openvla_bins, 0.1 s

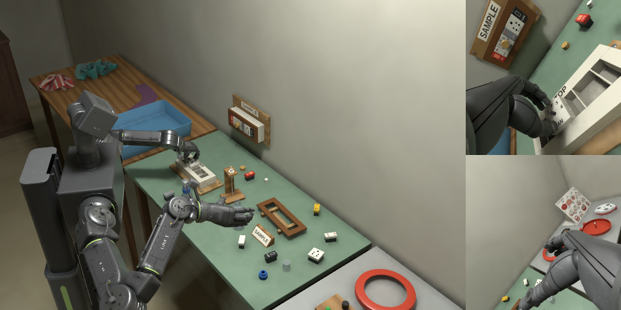R 14 150 1520, 50 -15 85, 83 35 -43, 81, tips 13 -10 103, 18 89 104, 3 90 105, -11 90 102, -24 88 86. L -187 20 2307, -2 67 74, -81 42 -40, 26, tips 13 -19 105, 20 -58 106, 6 -57 105, -9 -33 56, -18 -32 50. Base. Camera 1378, -4 -83 -56

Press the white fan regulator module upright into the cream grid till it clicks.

128 128 128 128 128 128 255 128 128 128 128 128 128 128 128 128 128 128 128 128 128 128 128 128 128 128 128 128 74 128 128 128 128 128 128 128 128 128 128 128 128 128 128 128 128 128 128
